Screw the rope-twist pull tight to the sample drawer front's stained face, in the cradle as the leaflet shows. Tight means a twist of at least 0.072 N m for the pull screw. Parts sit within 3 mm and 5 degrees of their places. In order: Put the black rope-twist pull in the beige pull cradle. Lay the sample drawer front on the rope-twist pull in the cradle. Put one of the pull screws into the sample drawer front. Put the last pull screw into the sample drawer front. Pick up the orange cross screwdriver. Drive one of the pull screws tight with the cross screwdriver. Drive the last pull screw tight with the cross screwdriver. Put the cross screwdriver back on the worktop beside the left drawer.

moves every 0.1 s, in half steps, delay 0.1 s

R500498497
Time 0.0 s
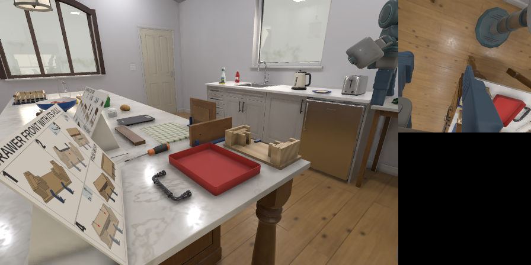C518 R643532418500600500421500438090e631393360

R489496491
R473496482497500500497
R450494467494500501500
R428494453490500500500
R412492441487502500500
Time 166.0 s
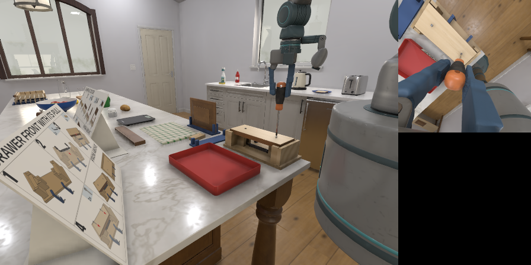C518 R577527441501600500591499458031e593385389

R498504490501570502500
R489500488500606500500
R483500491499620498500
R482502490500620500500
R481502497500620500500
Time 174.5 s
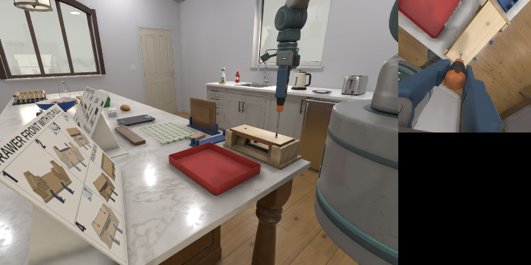C518 R577529446499600500547500588031e592387394

R501488497500474500500
R491488500499438498500
R487492501500402500500
R483496499500386500500
R486496495500384502500
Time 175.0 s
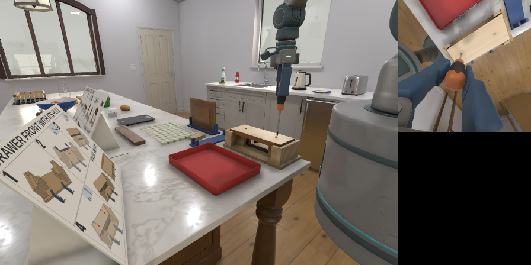C518 R575527447500600500507500600031e592386393

R485496492500382502500
R485498488499382502500
R484498483500382500500
R487498482500382500500
R492496484498382501500
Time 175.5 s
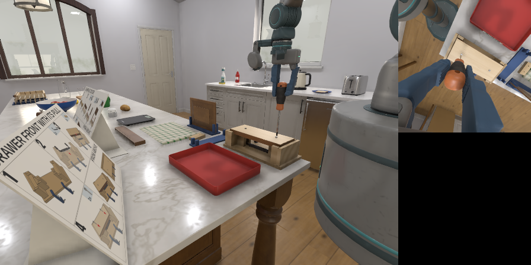C518 R571528445500600500416500555031e590386392

R497496482498382501500
R503498483498382502500
R505498480500382502500
R505496483500382500500
R510496485500382500500
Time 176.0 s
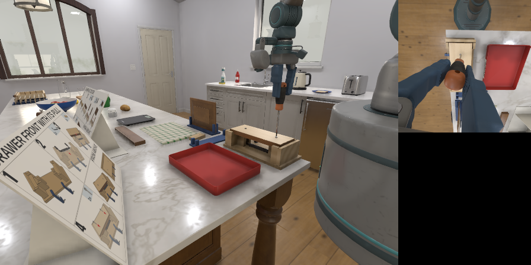C518 R571528441499600499411499454031e590385390

R513498487500382500500
R514498489500382500500
R514498493500382500500
R516498496500382500500
R516498500500382500500
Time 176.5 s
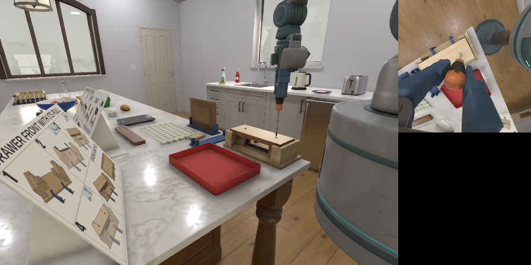C518 R574527439500600500498500400031e592384388

R516496503500382500500
R515496506500382500500
R508498506501390498500
R506498503501430499500
R503498498503472501500
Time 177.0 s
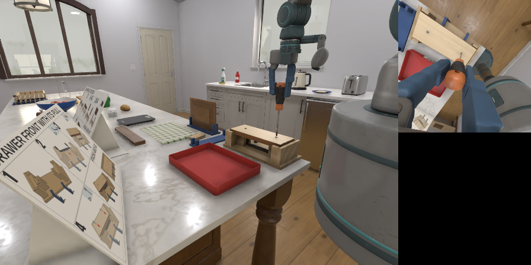C518 R577527440500600500585499448031e593385389

hold
hold
R500496500500500500500
R500498504
R502506504
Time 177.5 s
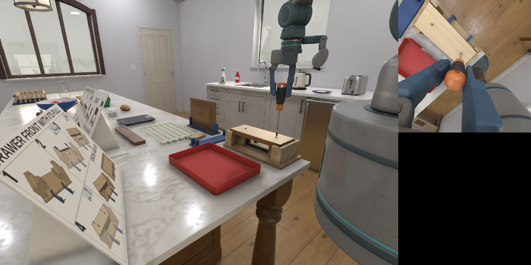C518 R578527440500600501591500459031e593384389

R499510498500508500500
R497506493500548500500
R492500488500592500500
R488500489500614500500
R483502491500620500500
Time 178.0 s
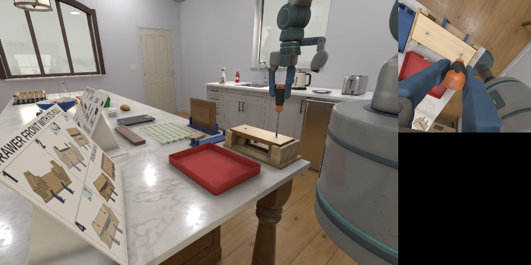C518 R577529440500600500573500432031e593385390

R482502495500620500500
R483502495502620501500
R486502500502622502500
R484502503502622502500
R488502509501620502500
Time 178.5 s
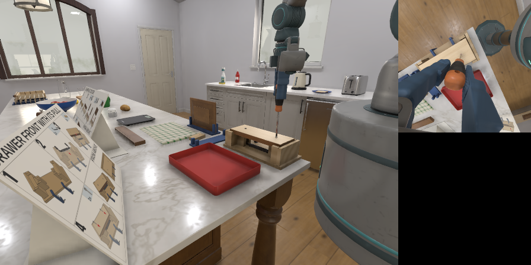C518 R573529439501600500475500403031e590385390

R490502512501620502500
R493502514501622502500
R496502515502622501500
R501502516502620501500
R506502512504620501500
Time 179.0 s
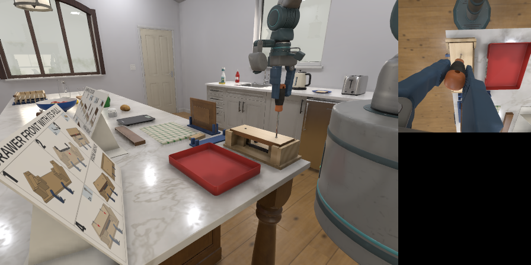C518 R570529443501600499403500477031e589387393

R508502510504622500500
R510502508504622499500
R513502509502620499500
R515502506502620499500
R516502503501622498500
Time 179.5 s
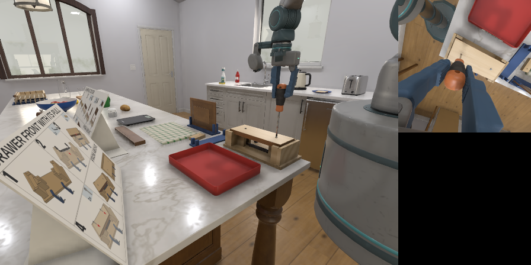C518 R572529446499600500434500575031e590387394

R518502501501622498500
R518502497501620498500
R515502491502612498500
R509502491502574498500
R504502494
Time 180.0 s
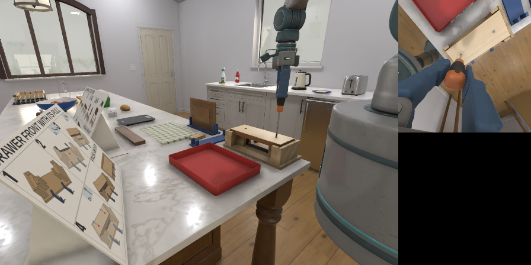C518 R576529447499600500534500594031e592387394

hold
hold
R501494497500490500500
R498488496502474499500
R494486501500438500500
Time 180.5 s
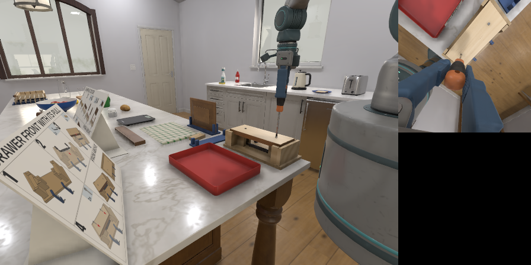C518 R577529447499600500544500590031e593387394

R487492501500404500500
R483496498500386500500
R482498495500384500500
R485496490500384502500
R486498486499384502500
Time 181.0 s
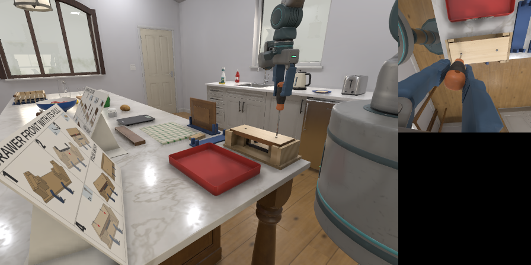C518 R573528447500600500465500594031e591387393

R488498485499382502500
R490498485499382501500
R493496483498382501500
R495496481500384500500
R499498480500382500500
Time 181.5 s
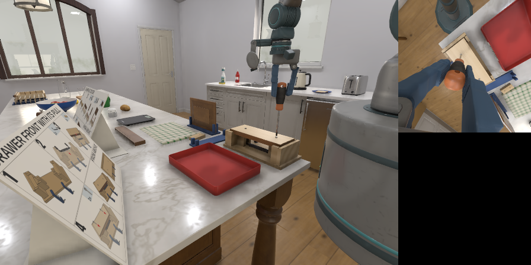C518 R571528444500600499401500515031e590386392

R505498480500382502500
R509496484499382502500
R510496485500384500500
R512498489498382499500
R512498490499382498500
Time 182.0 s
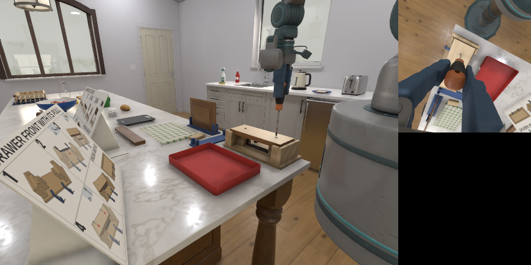C518 R572527440500600500438500421031e591385389

R516498492500382500500
R516498496500382500500
R516496497500382500500
R516496503500382500500
R513498505500382500500
